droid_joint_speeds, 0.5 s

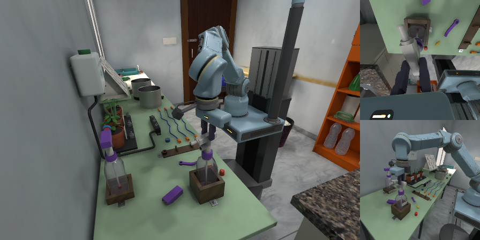R joints -28 46 35 66 -51 89 -161, 499 437 245, 0 0 -100, 26 -97 0, 21. Torso joints 494. Camera 715 845 523, -28 -85 -45, -94 33 -4

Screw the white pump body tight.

[-0.10, -0.06, -0.21, 0.03, 0.19, -0.07, 1.18, 1.00, 0.000]
